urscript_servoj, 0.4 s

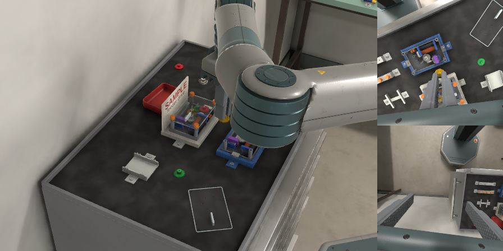R joints -42 137 78 106 -50 101 -116, 471 -224 416, 0 0 -100, 0 100 0, 128. L joints 103 59 -104 119 -87 84 -130, 522 320 100, 1 1 -100, 16 99 1, 8. Torso joints 790. Base. Camera 121 1153 858, 38 -65 -66, -85 -53 3
servoj([-0.7276, 2.3966, 1.3620, 1.8545, -0.8788, 1.7609, -2.0302]) # right
rq_move(0) # right
servoj([1.7930, 1.0246, -1.8134, 2.0793, -1.5163, 1.4706, -2.2659]) # left
rq_move(239) # left
set_torso([0.790])
set_base([0.000, 0.000, 0.0000])

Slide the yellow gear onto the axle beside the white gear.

servoj([1.7579, 0.9703, -1.8310, 2.1995, -1.5507, 1.4180, -2.2733]) # left
rq_move(244) # left
set_base([0.000, 0.000, 0.0003])
